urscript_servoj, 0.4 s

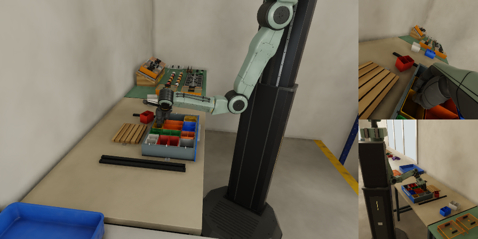R joints 48 10 90 -43 -97 99, 291 -458 62, 3 -19 -98, -87 -49 7, 0, tips 19 47 148, 31 65 150, 8 65 149, -13 51 67. Torso joints 752. Base. Camera 1176 304 653, -74 -52 -43, -59 81 4
servoj([0.8396, 0.1792, 1.5647, -0.7437, -1.6975, 1.7300])
rq_move(255)
set_thumb([0.019, 0.047, 0.148])
set_index([0.031, 0.065, 0.150])
set_middle([0.008, 0.065, 0.149])
set_ring([-0.013, 0.051, 0.067])
set_torso([0.752])
set_base([0.000, 0.000, 0.0000])

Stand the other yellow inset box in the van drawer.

servoj([0.8403, 0.1790, 1.5611, -0.7415, -1.6954, 1.7305])
rq_move(246)
set_thumb([0.019, 0.044, 0.148])
set_index([0.030, 0.068, 0.150])
set_middle([0.008, 0.068, 0.150])
